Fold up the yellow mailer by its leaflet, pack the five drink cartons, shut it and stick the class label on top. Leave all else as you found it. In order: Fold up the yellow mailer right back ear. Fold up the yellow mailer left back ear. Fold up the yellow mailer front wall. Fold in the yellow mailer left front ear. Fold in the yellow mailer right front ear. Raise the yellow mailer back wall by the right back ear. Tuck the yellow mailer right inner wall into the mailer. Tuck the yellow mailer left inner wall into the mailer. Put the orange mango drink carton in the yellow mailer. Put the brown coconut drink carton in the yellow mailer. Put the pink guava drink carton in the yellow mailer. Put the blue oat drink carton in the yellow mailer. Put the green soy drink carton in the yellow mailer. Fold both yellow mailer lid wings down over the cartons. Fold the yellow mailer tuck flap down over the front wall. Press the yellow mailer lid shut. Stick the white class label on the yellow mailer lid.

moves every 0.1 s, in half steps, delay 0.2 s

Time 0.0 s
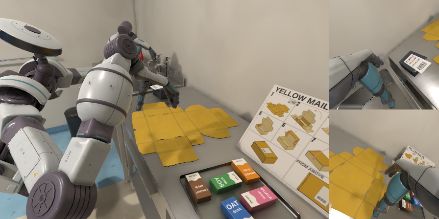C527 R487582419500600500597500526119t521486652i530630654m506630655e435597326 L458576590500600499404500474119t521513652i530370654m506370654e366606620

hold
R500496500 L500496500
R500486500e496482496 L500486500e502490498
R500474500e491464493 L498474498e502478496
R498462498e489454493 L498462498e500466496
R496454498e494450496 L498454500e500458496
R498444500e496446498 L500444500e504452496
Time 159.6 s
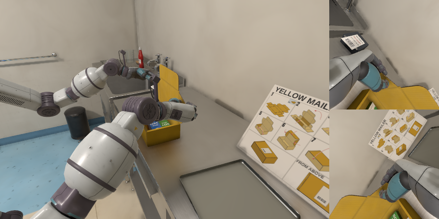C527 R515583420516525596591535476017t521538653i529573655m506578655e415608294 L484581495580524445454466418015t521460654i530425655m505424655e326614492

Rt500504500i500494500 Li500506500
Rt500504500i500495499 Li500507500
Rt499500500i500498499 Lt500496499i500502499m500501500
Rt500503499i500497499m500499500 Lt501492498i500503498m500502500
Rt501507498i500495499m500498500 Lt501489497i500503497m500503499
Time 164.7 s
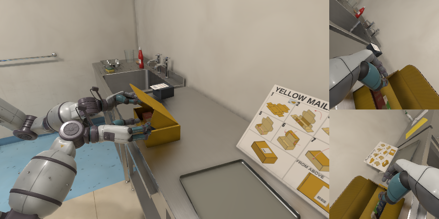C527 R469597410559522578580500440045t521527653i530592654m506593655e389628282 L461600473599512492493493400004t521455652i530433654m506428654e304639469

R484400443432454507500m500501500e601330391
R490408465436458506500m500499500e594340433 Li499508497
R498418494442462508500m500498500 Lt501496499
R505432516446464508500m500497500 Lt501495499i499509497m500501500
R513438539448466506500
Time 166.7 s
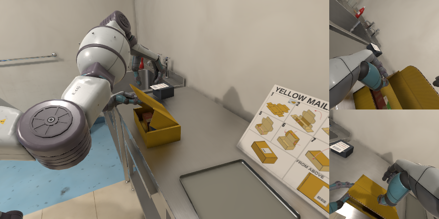C527 R477566448500600500590500543053t521521653i530595654m506595654e441555331 L461600472599512492493493400004t522456653i530435654m506429654e304639469

R502502502
Re502496498
hold
Lt500493498i500507497
R500500500
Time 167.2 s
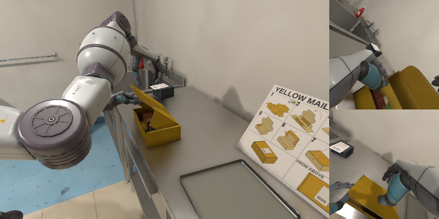C527 R477566449500600500590500543053t521521653i530595654m506595654e442555331 L461600472599512492493493400004t522457653i530435654m506429654e304639469

R496508494
R487522481500504500500
R478532473502506498500
R472538476504504494500
R471542482505502488500
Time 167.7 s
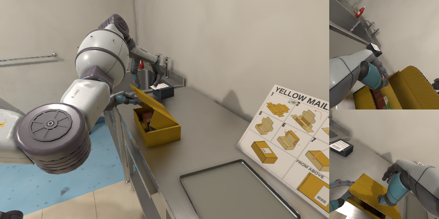C527 R474571445502600501592498540053t521521653i530595654m506595654e441558327 L461600472599513492493493400004t521456653i530435654m506429654e304639469

R475548488507500483500
R481546493505500486500e494528468
R492530497
hold
Rt499498500
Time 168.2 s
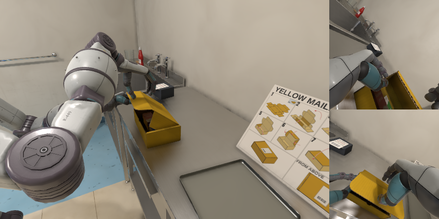C527 R470579443512599505591487539052t522523653i530595654m506595654e440565320 L462600472599513492493493400004t520456653i530435654m506429654e304639469

Rt499497500
R500510498502500498500
R498522498504500494500
R498534498503500490500
R502538500505500488500
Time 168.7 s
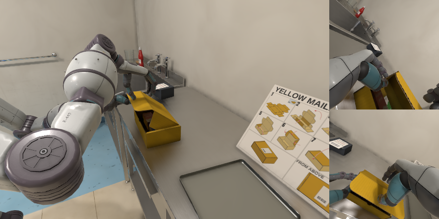C527 R469581443514599507591484539052t521522653i530595654m506595654e440566319 L462600472599513492493493400004t520456653i530435654m506429654e304639469

R504532500505500488500t499496500
Rt500496501 Lt503493499
hold
hold
Rt500499500 Lt503492498i499508498m500501500
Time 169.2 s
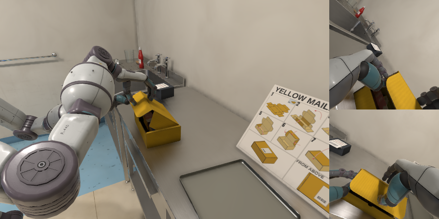C527 R470585443520598509590478539055t521519654i530595654m506595654e439570316 L462600472599513492493493400004t520456653i530435654m506429654e304639469

Lt502495499i500505499
Rt499500500 L498498498t500499500i500501500m500499500
Rt500501500 L496498498t500501500i500499499
Li500499499m500498500
R502504500 L496502500t500501499i500499499m500498500
Rt500502500 Lt500501500i500499500m500498500
L486502497t500505500i500495500m500495500
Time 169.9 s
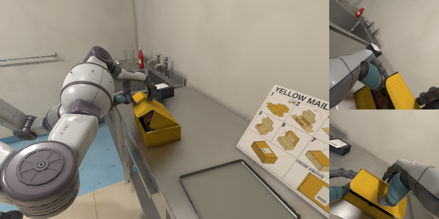C527 R470586443520598509590478539055t521519653i530595654m506595654e439570316 L461600472599512492493493400007t519458653i530433654m506428654e303639469

Rt500503500 L463500493t501508500i500488501m500492501
L445500492502502500500t502509500i500485501m500489501e449502512
Rt500504499 L436496496506504502500t502508500i500487501m500490501e436492531
Rt499504499 L443488518519514511500t501504500m500495500e434476555
Rt499505499 L465476551536530522500e440452588
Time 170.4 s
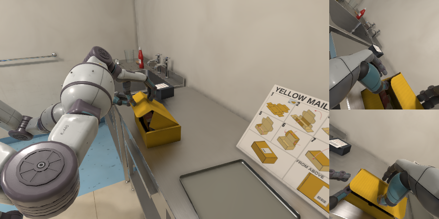C527 R470586443520598509590478539055t522519654i530595654m506595654e438570316 L450599471599513491492495400030t521468653i530418655m506416655e293639472

Rt499504500 L489462573550542529500e454422619
L499458578556548532500e469400632
Rt500504500 L511460571556548534500e487388625
L526466556554546532500e513388607
L539472545554546530500e538396588
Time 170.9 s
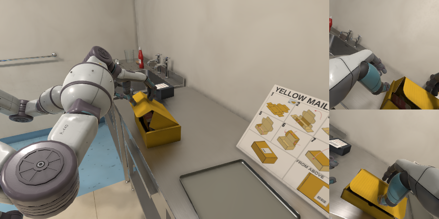C527 R470586443520598509590478539054t520521653i530595654m506595654e438570316 L446593485584546471455529416034t521469653i530415655m506414654e283619499

Rt501504500 L549482537552544530500e558416562
L554482530550542531500e579434539
L556482526550542529500e584430532
L554484522548542529500e584418532
L554484522548540529500
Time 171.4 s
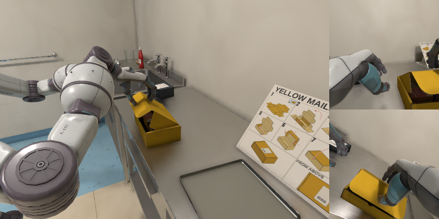C527 R470586443520598509590478539053t521522653i530595654m506595654e439570316 L457589494554580473418542460034t521469653i530415655m506414654e299598515

L557486518548542529500
L571494505546550529500
L589502486538558527500
L600508469528560524500
Rt501502499 L599512457518560523500
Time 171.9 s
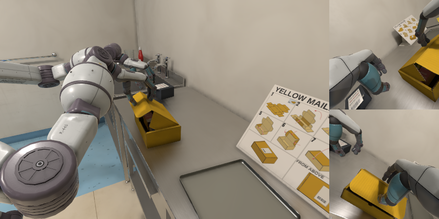C527 R470586443520598509590478539052t521522653i530595654m506595654e438570316 L473588497523597494404524516034t521469653i530415655m506414654e328577516

L593514453511554519500
L579514454509546515500
Rt500502500 L567516459509540513500
L559518458507538512500
L554530438507538508500
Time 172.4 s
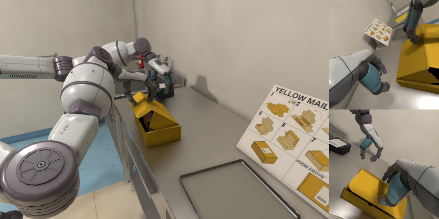C527 R470586443520598509590478539053t521522653i530595654m506595654e438570316 L497592484504600498424504565034t521469653i530415655m506414654e366562494

L548548416506536506500
L536562407504532504500
L522566414502526502500
L500568446502516500500
L486562477
